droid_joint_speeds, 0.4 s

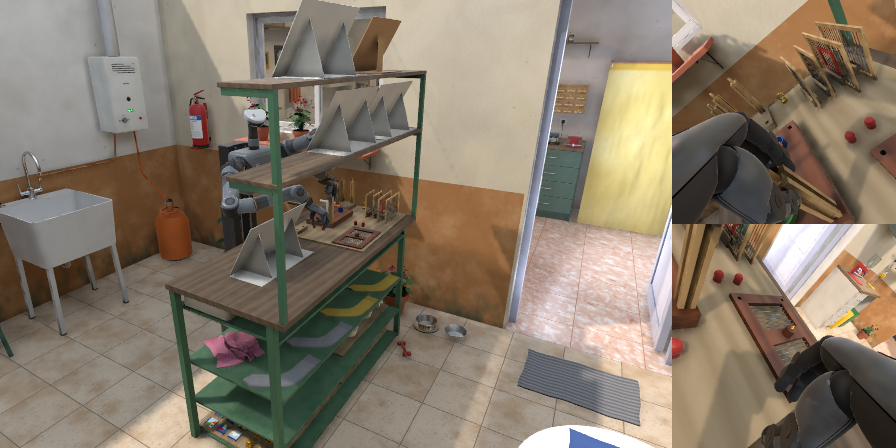R joints 37 52 -40 114 50 -67 24, 590 -123 995, 0 -1 -100, 84 55 0, 37, tips 17 20 124, 26 73 125, 6 73 125, -13 40 67. L joints 114 30 -111 71 -75 102 -36, 551 61 1089, 1 2 -100, 5 -100 -2, 16, tips 16 -32 123, 25 -64 124, 6 -64 124, -14 -43 56. Torso joints 709. Base. Camera 1816 -1952 1857, -49 80 -36, 85 52 0

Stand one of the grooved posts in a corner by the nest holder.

[0.00, 0.00, 0.00, 0.00, 0.00, 0.00, 0.00, 0.62, 0.000, 0.000, 0.000, 0.000, 0.000, 0.000, 0.000, 0.000, 0.000, 0.000, 0.000, 0.000, -0.02, -0.01, -0.01, 0.00, -0.01, -0.02, 0.01, 0.98, 0.000, 0.000, 0.000, 0.000, 0.000, 0.000, 0.000, 0.000, 0.000, 0.000, 0.000, 0.000, 0.000, 0.000, 0.000, 0.000]
